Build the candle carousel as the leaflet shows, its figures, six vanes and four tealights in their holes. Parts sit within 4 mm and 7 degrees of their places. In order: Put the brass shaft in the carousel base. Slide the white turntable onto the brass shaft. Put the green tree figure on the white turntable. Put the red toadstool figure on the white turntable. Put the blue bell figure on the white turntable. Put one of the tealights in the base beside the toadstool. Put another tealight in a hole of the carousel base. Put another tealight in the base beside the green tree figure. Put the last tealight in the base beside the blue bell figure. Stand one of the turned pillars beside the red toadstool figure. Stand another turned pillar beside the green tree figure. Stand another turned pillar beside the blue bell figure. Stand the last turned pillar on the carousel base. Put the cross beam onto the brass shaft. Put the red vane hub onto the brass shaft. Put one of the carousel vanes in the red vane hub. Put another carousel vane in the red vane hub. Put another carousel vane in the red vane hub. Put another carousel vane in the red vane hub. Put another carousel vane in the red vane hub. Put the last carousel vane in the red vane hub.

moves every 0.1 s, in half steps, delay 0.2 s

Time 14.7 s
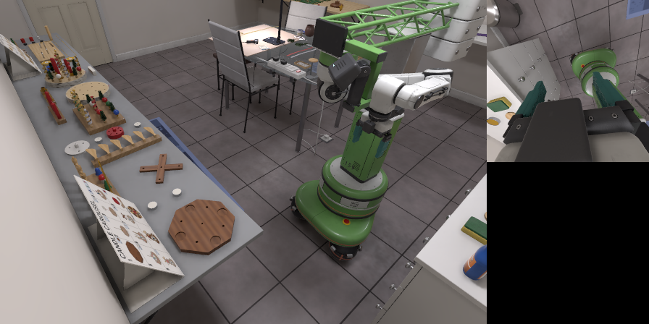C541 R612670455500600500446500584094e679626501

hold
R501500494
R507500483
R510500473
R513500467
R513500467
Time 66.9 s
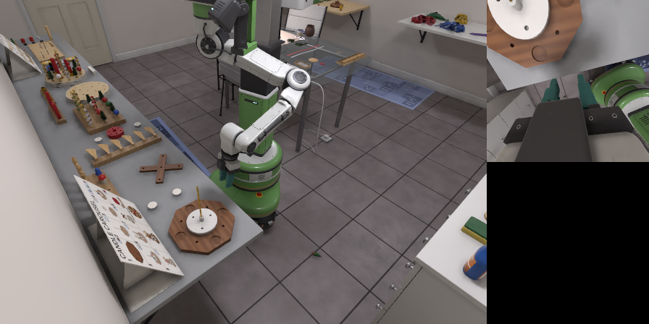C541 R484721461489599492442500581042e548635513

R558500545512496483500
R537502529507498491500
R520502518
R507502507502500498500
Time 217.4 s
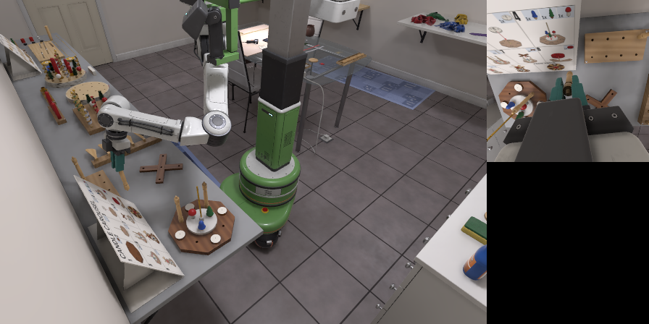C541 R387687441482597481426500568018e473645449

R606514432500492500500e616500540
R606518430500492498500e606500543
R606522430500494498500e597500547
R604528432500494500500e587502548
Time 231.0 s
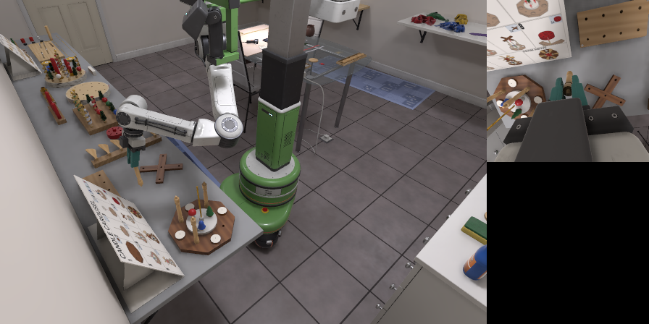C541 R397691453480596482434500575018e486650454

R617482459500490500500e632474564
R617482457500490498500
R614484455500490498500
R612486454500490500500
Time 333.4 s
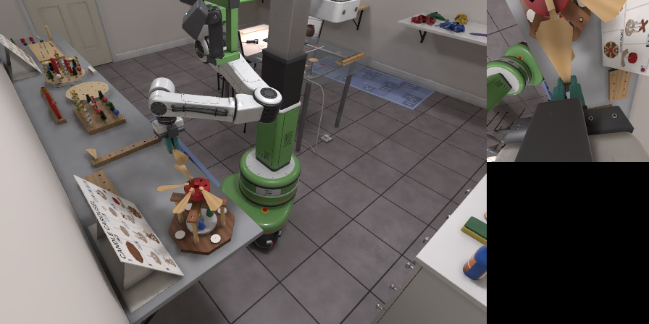C541 R438672451500600499423499436012e514626457

R585502422498412498500e565480554
R580512428498416498500
R569522440500430498500
R554528453500444498500
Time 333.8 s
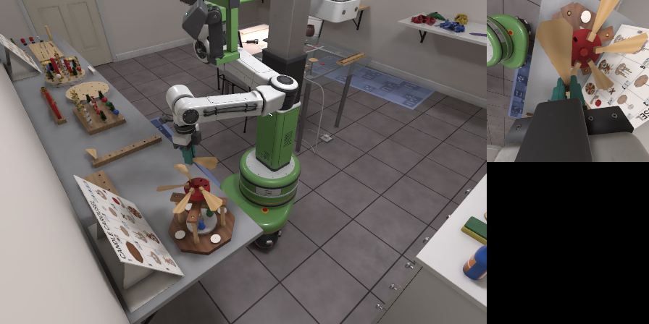C541 R456671434501600499477499403012e527619466

R535532469500462498500
R520532480498478498500
R507528491
R500522498
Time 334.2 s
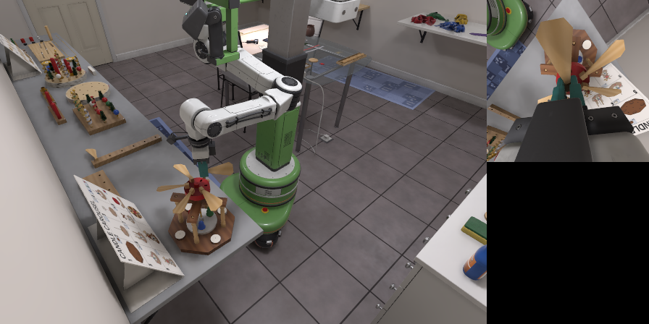C541 R467676425502600500514499401012e531623471

R496514500500500500500
R496510498
hold
hold
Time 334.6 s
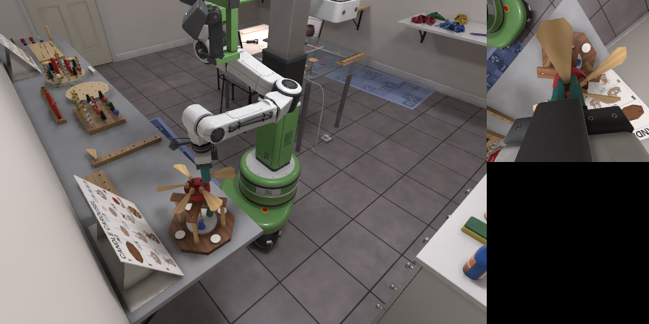C541 R468680424502600499516499401012e532625472

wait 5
R496504500498500502500
R496506500496500504500
R496508502496500504500e518504522
R496512502497500506500e518508524
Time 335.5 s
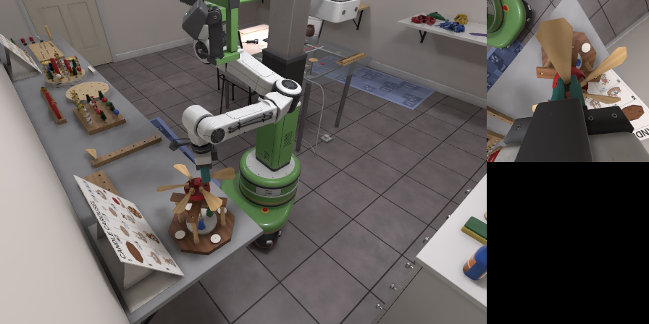C541 R468680424502600499516498401012e532626472

R494514501496500504500e516512523
R494518501496498502500e512514519
R496518500e509510515
R498520500e509510515
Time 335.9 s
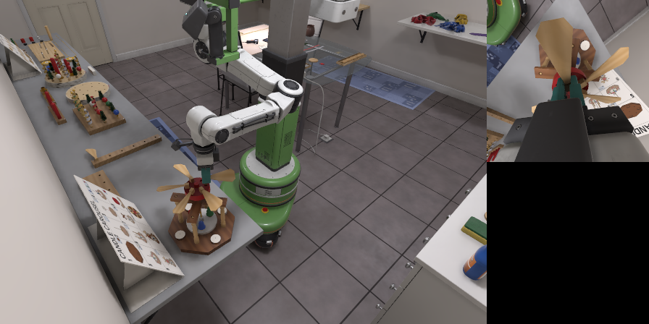C541 R468682424498600496516496401012e534628475

R496518500e509508513
R496518500
R496514500
R496510500
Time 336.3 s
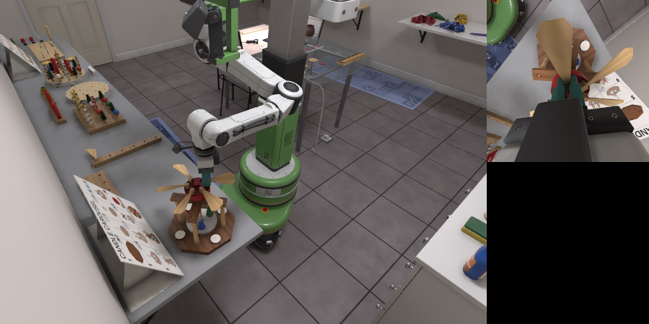C541 R468685424497600495517495402012e534629476

hold
hold
hold
R496502500500500500510
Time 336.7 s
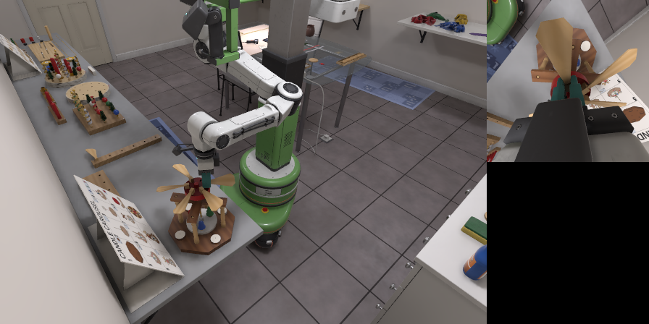C541 R468687424497600495517495402012e533630476

R496502500500500500505
hold
hold
R496498500
R496492500
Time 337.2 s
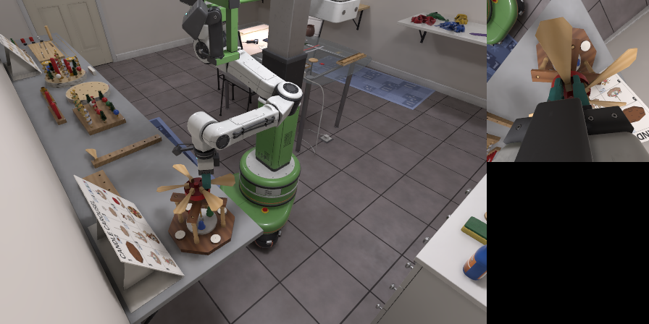C541 R468687424497600495517495402022e534630476

R496482502
R494470505
R487462509502502500500
R476462518
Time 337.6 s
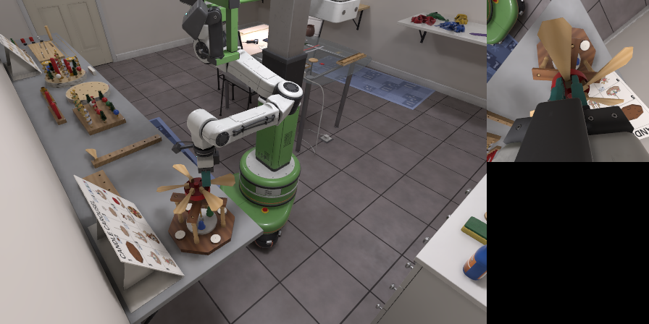C541 R468684424497600495517495402017e534629476

R457468530500510500511e497482492
R434476542500524500500e488484483
R415488554502544500500e475490472
R402498565502564500500e467498467
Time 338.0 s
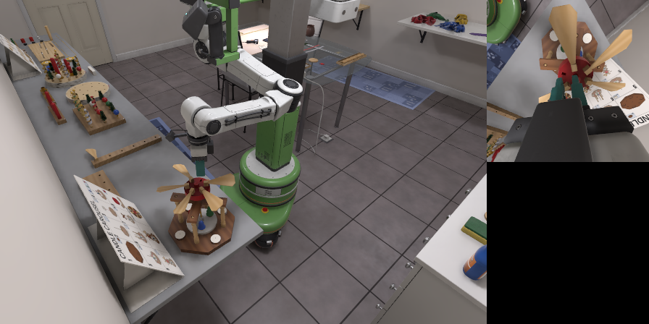C541 R463676427497600495514496401017e533626473

R394506570502578500500e454504460
R390512572502586500500e444502455
R392520572502590500500e438504455
R392524572502590500500e430506456
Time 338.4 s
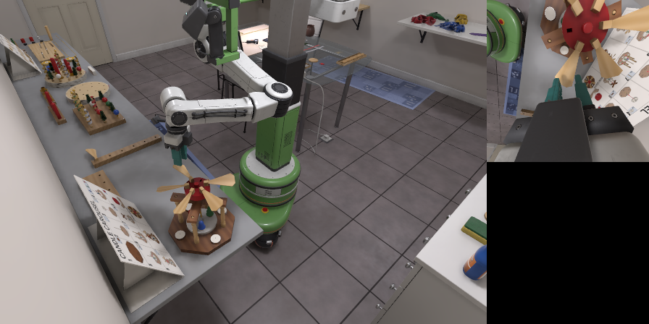C541 R441675442495600498463497407028e523624463

R392528570502590500500e420508457
R394532570502590500500e414510462
R396534568500590500500e409508466
R396538568500590500500
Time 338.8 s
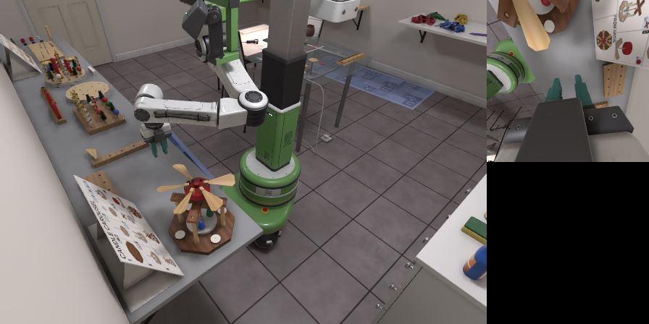C541 R419680457496600502414498450028e503625451

R396540566500588500500
R395542564500586500500
R395544564500586500500e393506496
R395546564500588500500e392502504
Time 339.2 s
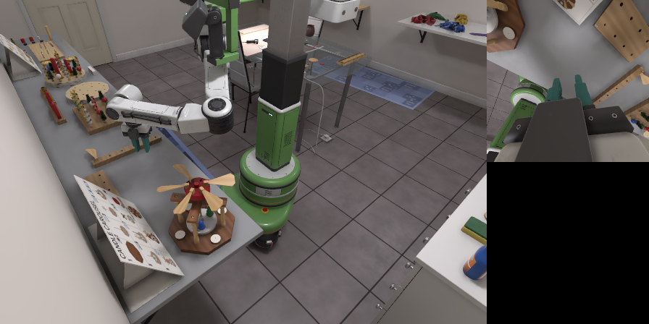C541 R398687472499600504401498513028e476628444

R395546562500586500500e395504512
R395548560500586500500e396508522
R395550560500584500500e398508529
R395550558500584500500e405506535
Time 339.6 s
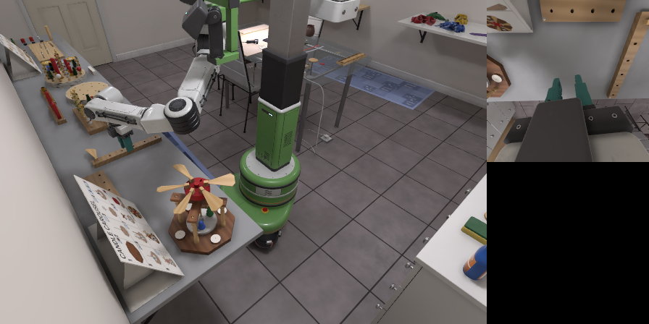C541 R376696485502600504428499570028e448630445

R395550556500584502500e407506543
R393552556500586502500e414506548
R392552554500586502500e413508558
R392554552500586502500e419508564
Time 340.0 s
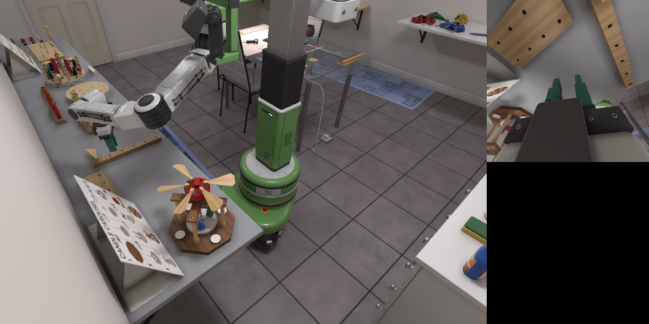C541 R355706498504600502483499598028e422633455

R396552550500586502500e426508569
R400552547498584502500e438510570
R411548538498574502500e450510565
R430546528500558502500e465512551
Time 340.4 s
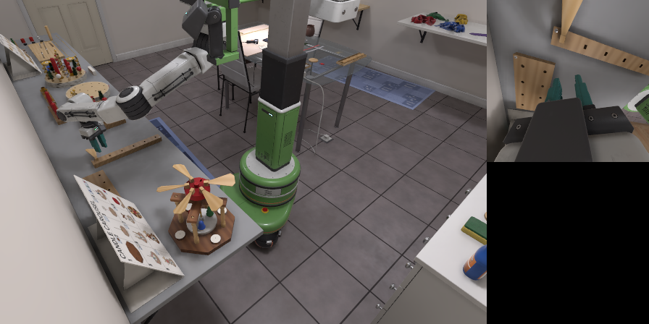C541 R333717509505600499545499589028e400636473

R449538517500540502500
R467532509500522502500
R480524502500510502500
R488518499
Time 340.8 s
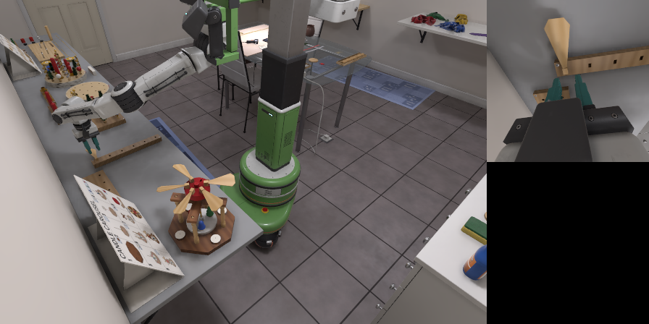C541 R321725515504600497575499566028e389639490

R492512499
hold
hold
hold
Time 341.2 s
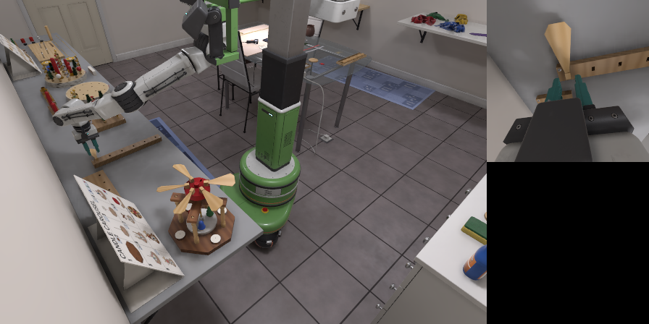C541 R320727516503600498577499564028e388641493

hold
hold
R492506499
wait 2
R494506501
hold
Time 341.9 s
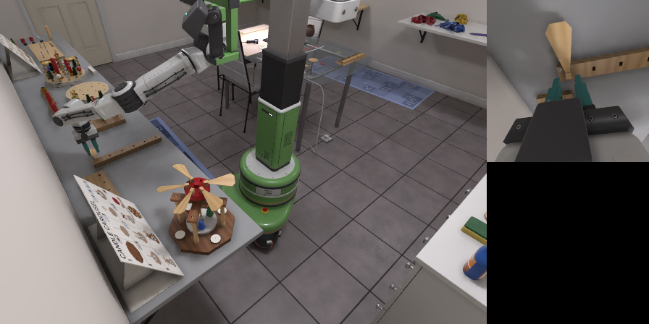C541 R320727515503600498577499564028e388641493

hold
R494506501e518508474
Re524518474
Re526524476
Re526528480
Re528530481
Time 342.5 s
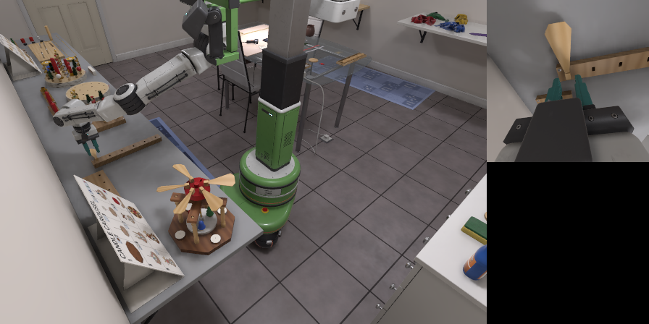C541 R320728515503600498577499564028e389643493

Re529530483
Re529532485
Re527530486
hold
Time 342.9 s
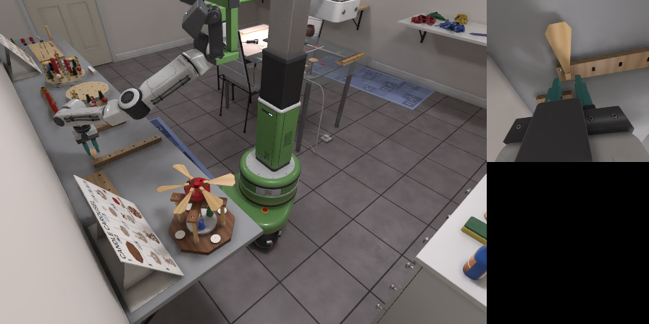C541 R320727515503600498577499564028e392649494

hold
hold
R494514501
R494522499498500500500
R494534499
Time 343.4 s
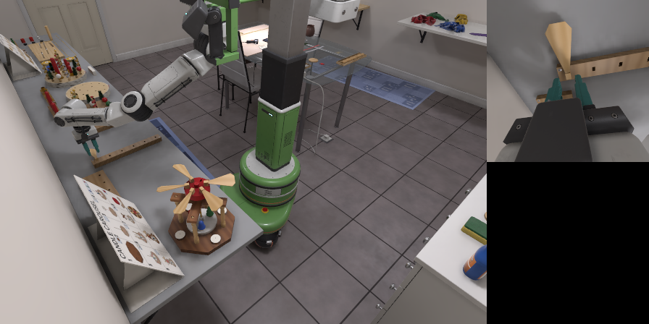C541 R320728515503600498577499564028e393652495

R494542499498502498500
R494546499
R494542499500500500472
R494530499
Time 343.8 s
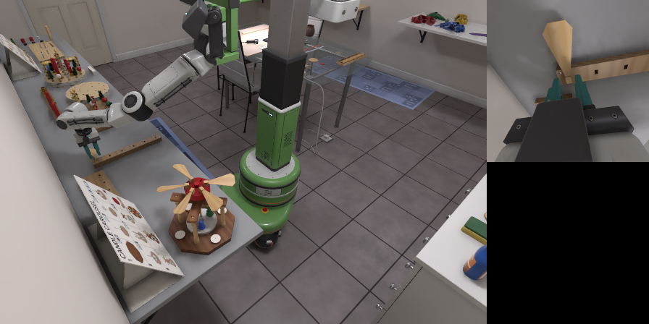C541 R320733515503600496577500564028e392653498

R494518499
hold
R492508499
hold
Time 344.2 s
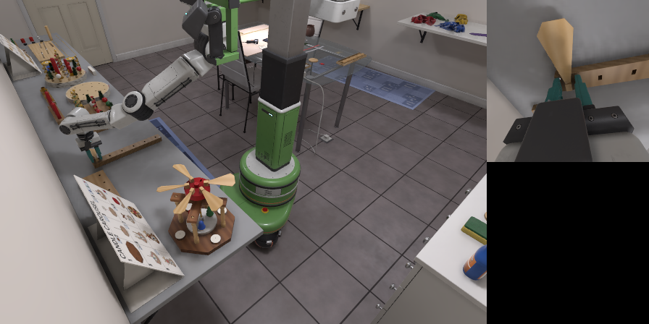C541 R320738515503600496577500564023e392655501

hold
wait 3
R492504501
R494498501
R494490501
